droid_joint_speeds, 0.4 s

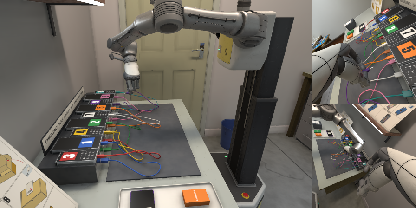R joints 81 68 -27 102 -72 93 -160, 478 -170 519, -13 12 -98, 72 69 -1, 12, tips 16 31 122, 18 71 124, 7 47 80, -11 44 71. L joints 94 40 -104 75 -88 99 -23, 630 216 134, 3 2 -100, 30 -96 -1, 0, tips 18 -41 122, 19 -60 122, 7 -49 68, -11 -47 60. Torso joints 771. Base. Camera 516 1117 487, -1 -91 -41, -100 1 0

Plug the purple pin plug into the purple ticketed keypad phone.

[0.00, 0.00, 0.00, 0.00, 0.00, 0.00, 0.00, 0.89, 0.000, 0.000, 0.000, 0.000, 0.000, 0.000, 0.000, 0.000, 0.000, 0.000, 0.000, 0.000, -0.15, -0.27, -0.04, -0.41, -0.22, -0.24, -0.41, 1.00, 0.000, 0.000, 0.000, 0.000, 0.000, 0.000, 0.000, 0.000, 0.000, 0.000, 0.000, 0.000, 0.000, 0.000, 0.000, 0.000]
